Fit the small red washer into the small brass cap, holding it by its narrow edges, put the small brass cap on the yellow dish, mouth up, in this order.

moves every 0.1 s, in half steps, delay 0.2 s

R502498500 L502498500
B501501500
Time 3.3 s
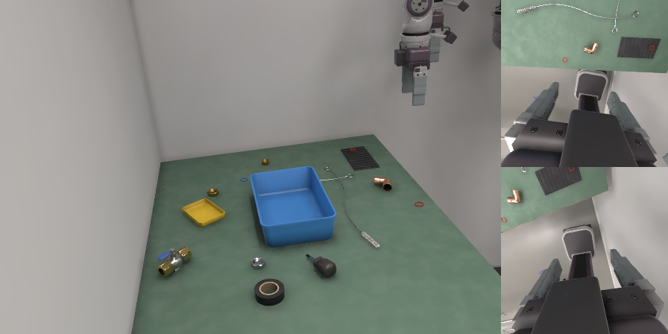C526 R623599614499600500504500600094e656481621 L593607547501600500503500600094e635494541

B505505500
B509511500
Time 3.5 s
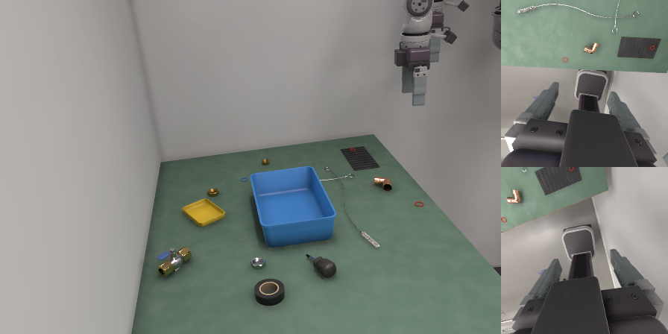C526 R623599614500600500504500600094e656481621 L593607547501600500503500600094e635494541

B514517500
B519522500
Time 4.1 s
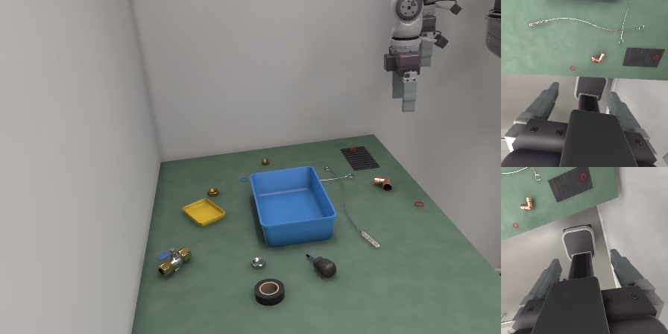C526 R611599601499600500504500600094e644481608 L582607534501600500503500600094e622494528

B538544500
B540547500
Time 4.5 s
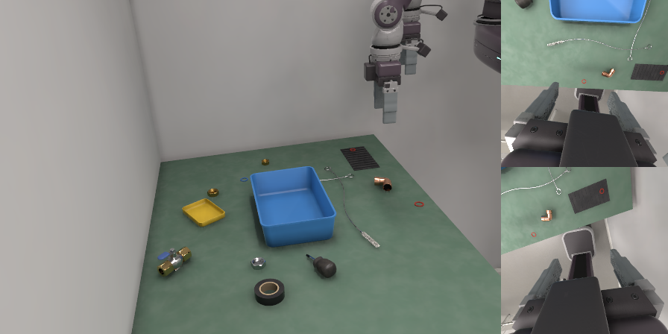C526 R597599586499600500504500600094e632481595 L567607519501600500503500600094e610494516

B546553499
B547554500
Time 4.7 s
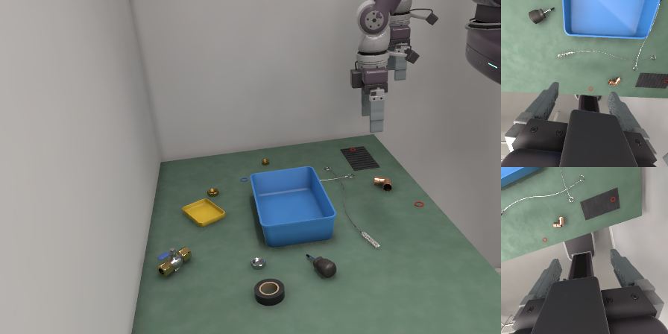C526 R587599575499600500504500600094e623481585 L557607508501600500503500600094e601494505

B548555500
B548556500
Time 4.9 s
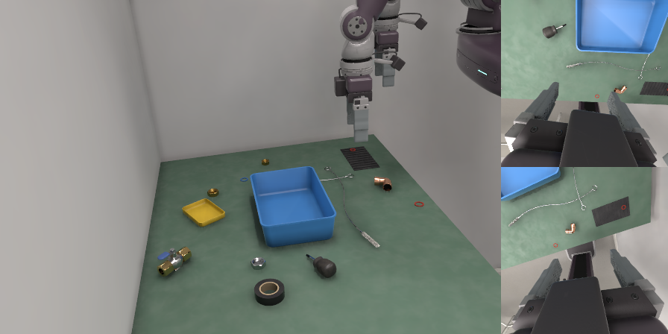C526 R573599561500600500504500600094e607481568 L544607494501600500503500600094e585494489

B547555500
B547554500
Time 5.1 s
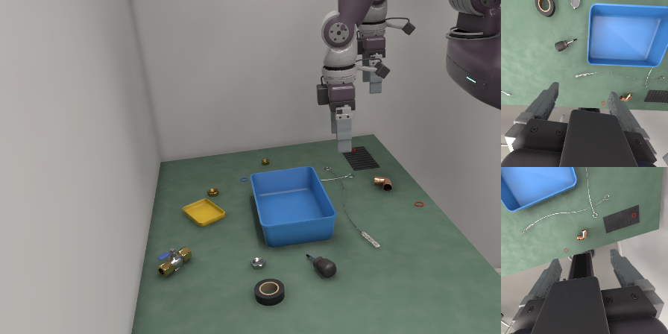C526 R563599550500600500504500600094e596481557 L533607482501600500503500600094e574494477

B545552500
B543550500
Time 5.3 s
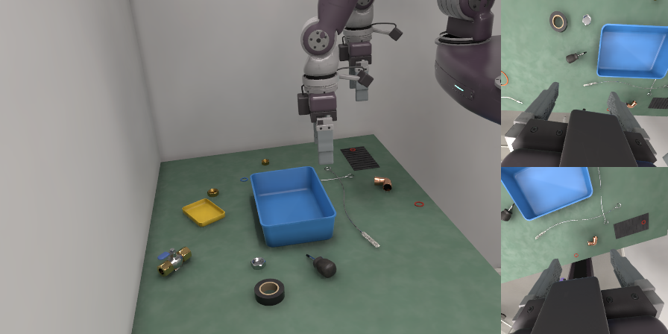C526 R552599538500600500504500600094e586481545 L523607471501600500503500600094e564494466

B541548500
B539545500
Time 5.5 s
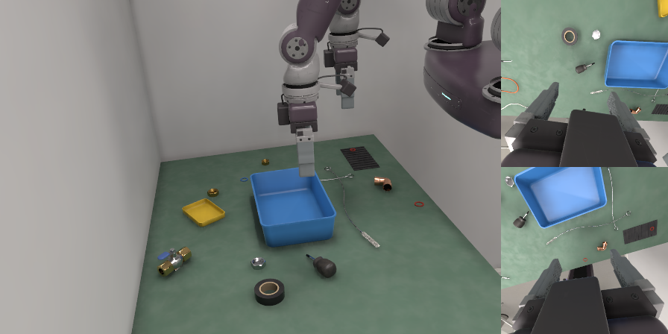C526 R542599527500600500504500600094e576481535 L513607460501600500503500600094e554494455

B535541500
B532537500
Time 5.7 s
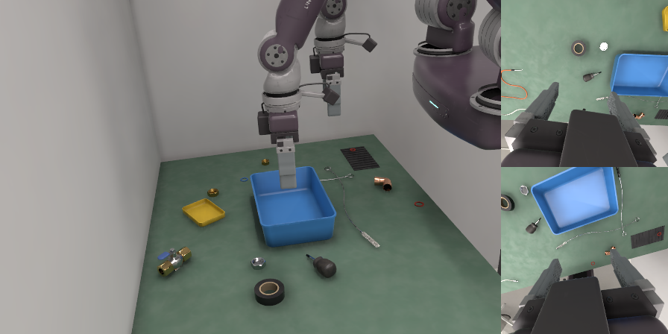C526 R533599518500600500504500600094e567481525 L504607451501600500503500600094e545494446

B528532500
B524528500
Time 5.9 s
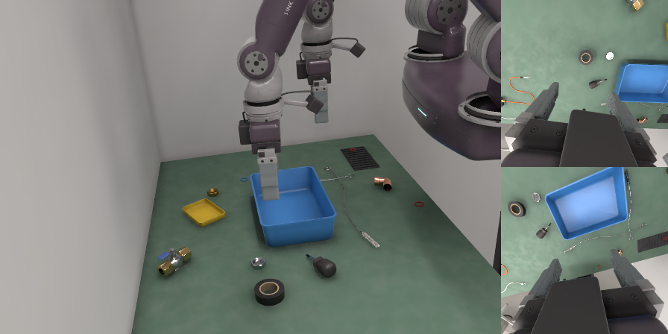C526 R526599510500600500504500600094e560481517 L497607443501600500503500600094e538494438

B520523500
B516518500
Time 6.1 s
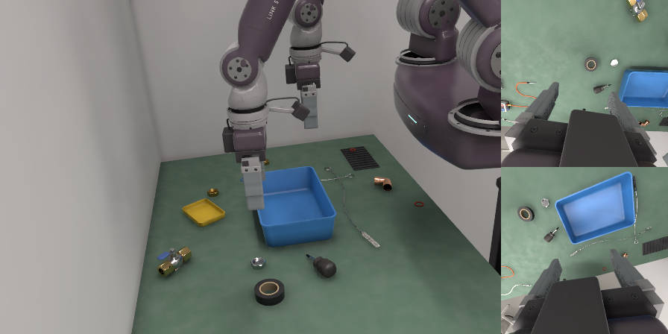C526 R522599505500600500504500600094e557481514 L492607438501600500503500600094e535494435

B510512500
B505507500
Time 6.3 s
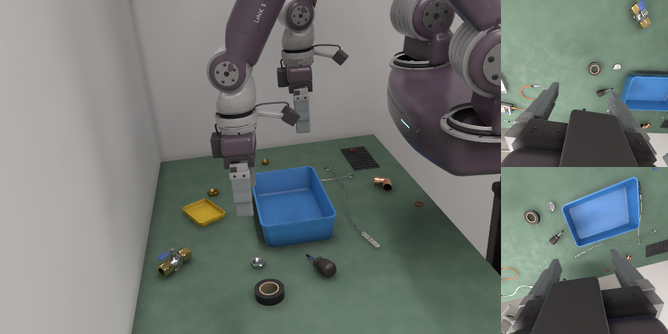C526 R517599500500600500504500600094e551481508 L487607433501600500503500600094e529494428

hold
hold
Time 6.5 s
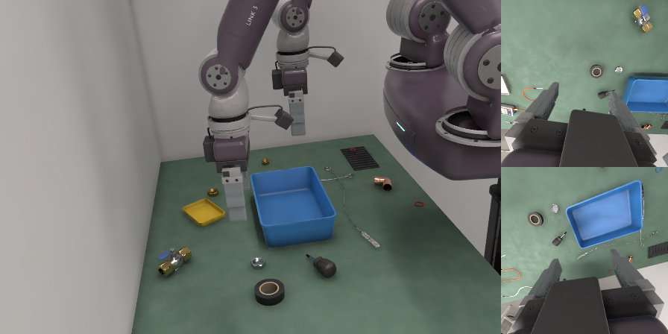C526 R515599498500600500504500600094e549481506 L486607431501600500503500600094e527494426

hold
hold
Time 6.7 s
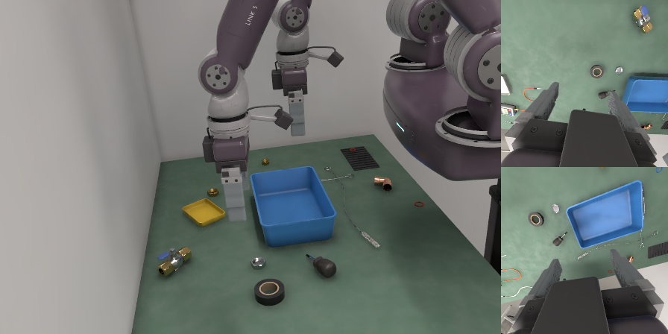C526 R516599499499600500504500600094e549481506 L486607431501600500503500600094e527494426

hold
hold
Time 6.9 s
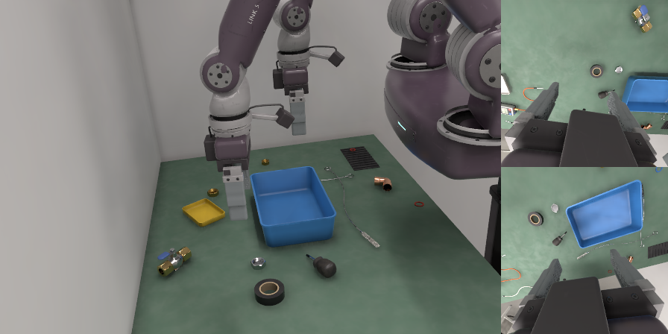C526 R516599499499600500504500600094e549481506 L487607432501600500503500600094e527494426

hold
hold
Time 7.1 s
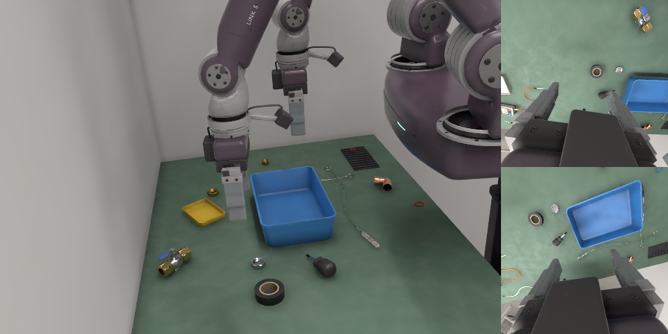C526 R515599499500600500504500600094e549481506 L486607432501600500503500600094e527494426

R507504513500506502500
R508510527500514502500
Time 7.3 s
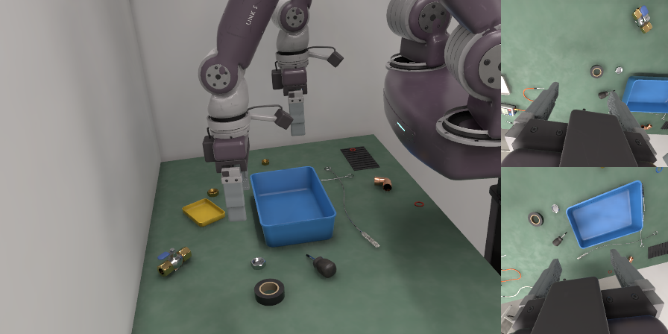C526 R515599499500600500504500600094e549481506 L486607431501600500503500600094e527494426

R513516543500522502500
R516522557500526502500
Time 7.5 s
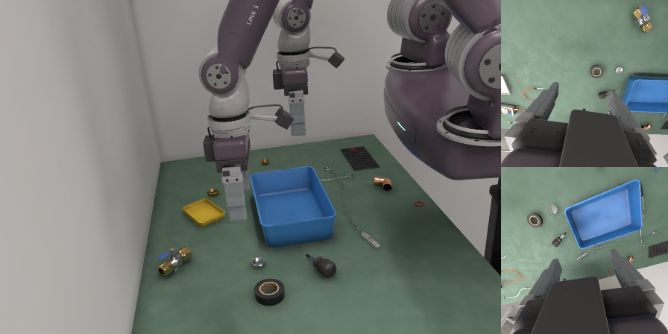C526 R516600500499600500507500600094e549481506 L486607432501600500503500600094e527494426

R522528573500528504500
R525532584500530506500
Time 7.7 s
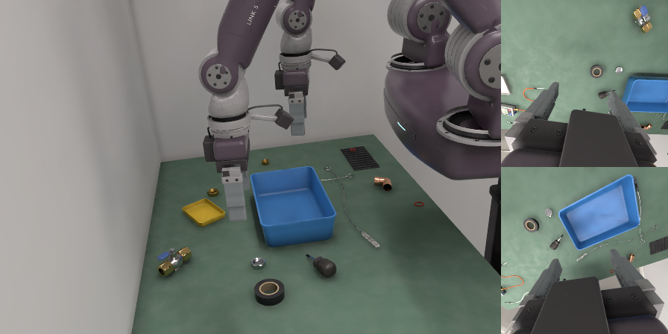C526 R518603507498600500518500598094e548482510 L486607432501600500503500600094e527494426

R527534592502530506500
R528538598502530506500
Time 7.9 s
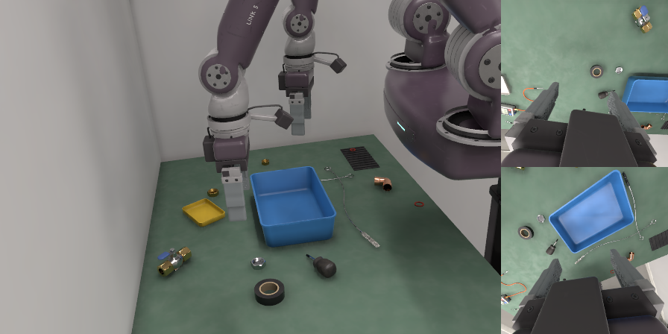C526 R519606514497600500526501597094e547483512 L486607432501600500503500600094e527494426

R528538598504528506500
R528538598504528506500
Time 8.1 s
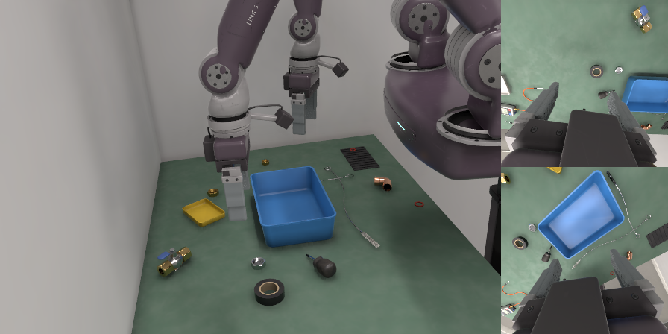C526 R523611526494600500539502592094e544486522 L486607432501600500503500600094e527494426

R530538600504530506500
R530536604506530506460
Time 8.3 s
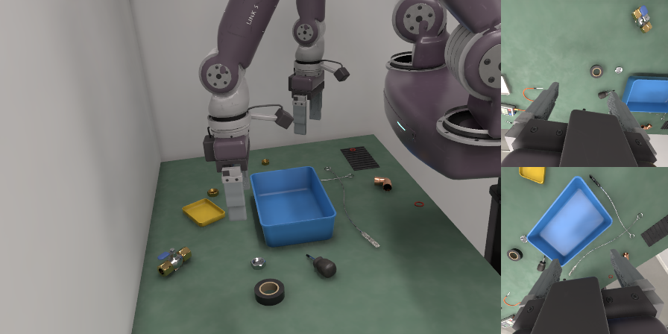C526 R525615536493600503549501587094e542490530 L486607432501600500503500600094e527494426

R534536604508528503460
R536540598508528503460
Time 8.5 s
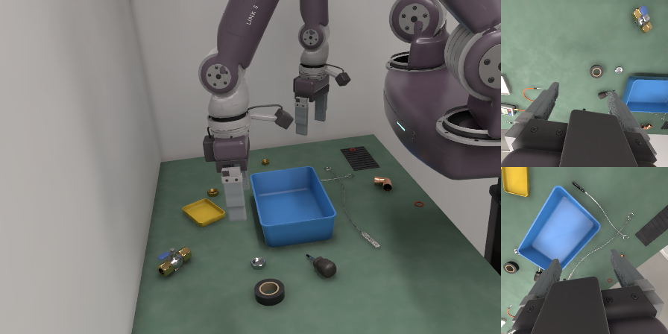C526 R528619547491600505558501581088e543494538 L486607432501600500503500600094e527494426

R537544593508530503474
R539546591508530503500
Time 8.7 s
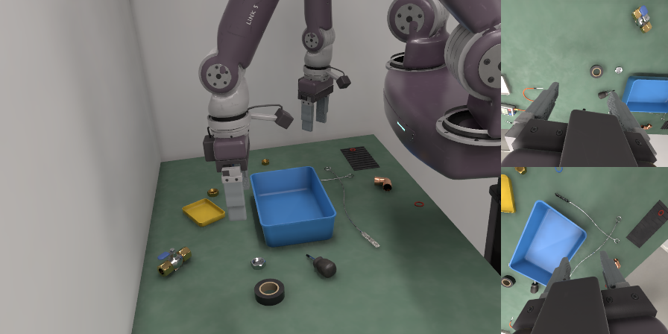C526 R531622555491599507564500577054e544495543 L486607432501600500503500600094e527494426

R541546589508530503500
R545546587508530501500e524550572
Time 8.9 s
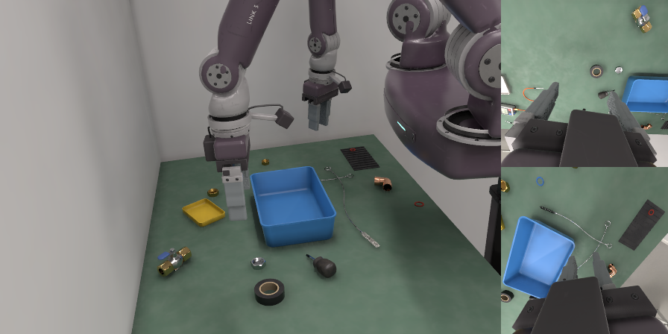C526 R535627565491599510572500569032e545500551 L486607432501600500503500600094e527494426

R547548585508530501500e525552568
R549550582508530501500e533554566
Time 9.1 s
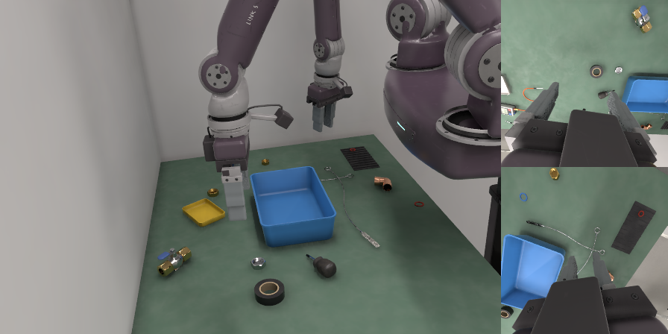C526 R539632575491599513580499561032e548505559 L486607432501600500503500600094e527494426

R548550580508528503500
R550550578508528503500
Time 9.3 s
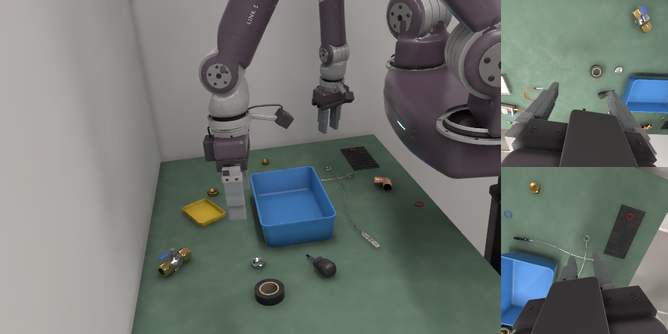C526 R544638584492598516586499551032e551511567 L486607432501600500503500600094e527494426

R554552576506530502500
R556552574506530502500
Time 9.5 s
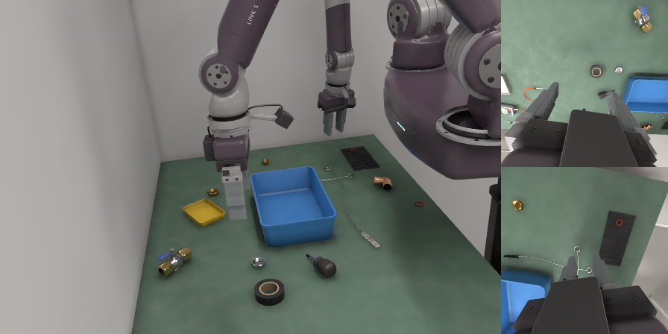C526 R550645595493598520592499540032e558520576 L486607432501600500503500600094e527494426

R553550568506528502500
R549546562506528504500
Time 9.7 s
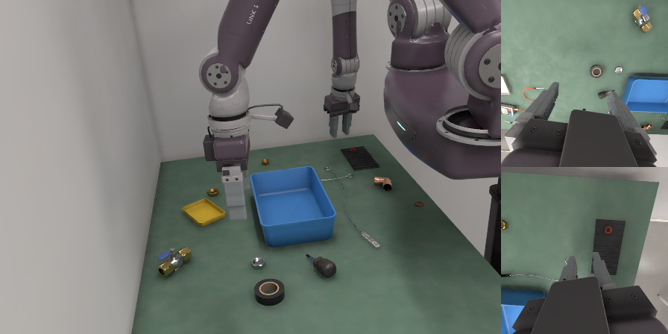C526 R555649601494598521595499532032e560523579 L486607432501600500503500600094e527494426

R540536551506524504500
R533528540504518502500
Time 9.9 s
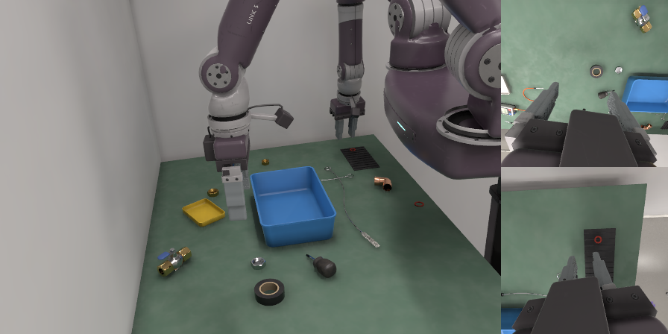C526 R561656610495597524598500519032e567532584 L486607432501600500503500600094e527494426

R524520526502510500500
R515512517
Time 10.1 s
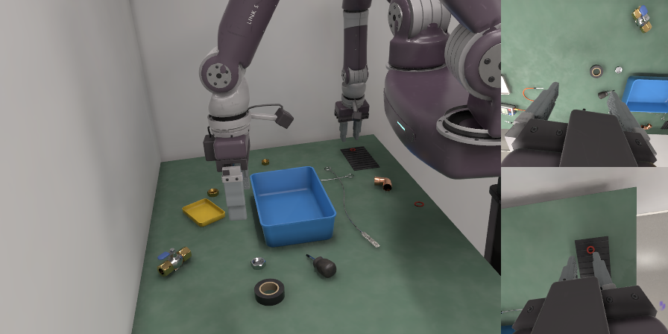C526 R564659613496597525599501514032e568534585 L486607432501600500503500600094e527494426

R509504507
hold
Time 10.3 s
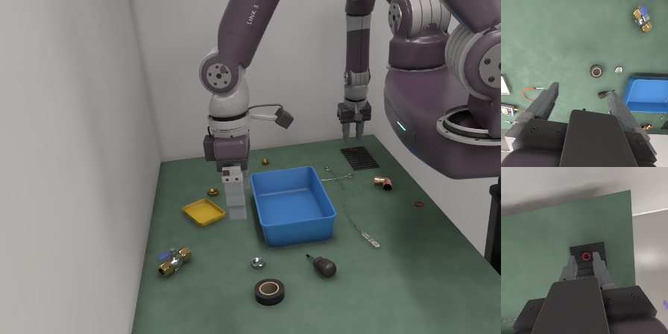C526 R567661617497597525599500511032e571538587 L486607432501600500503500600094e527494426

hold
hold
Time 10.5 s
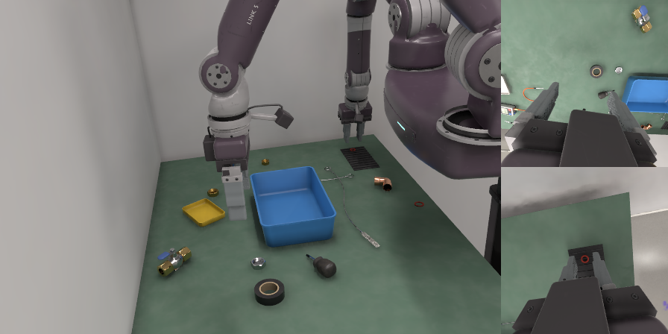C526 R567662617497597525599500511032e571538587 L486607432501600500503500600094e527494426

hold
hold
R502496498
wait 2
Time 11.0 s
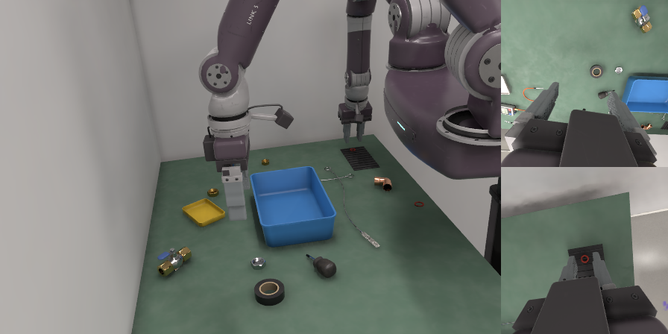C526 R567662617497597526599500511032e571538587 L486607432501600500503500600094e527494426

hold
R500506498
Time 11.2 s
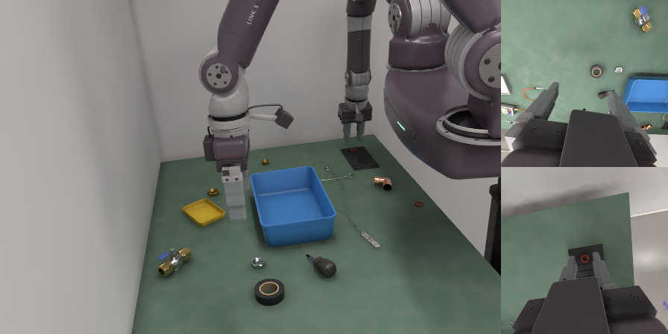C526 R567661617497597526599500511032e571538587 L486607432501600500503500600094e527494426

R500516500
R500524502
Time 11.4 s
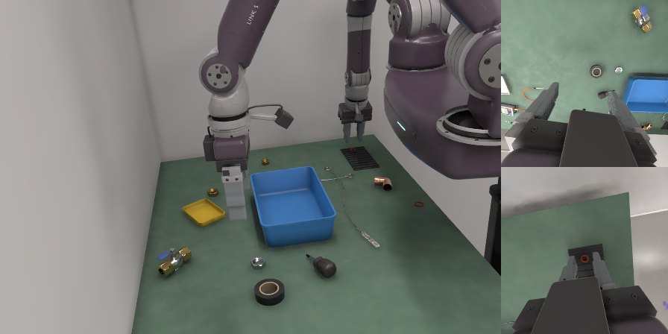C526 R567662617497597526599500511032e571539587 L486607432501600500503500600094e527494426

R500526502502502500500
R500522500
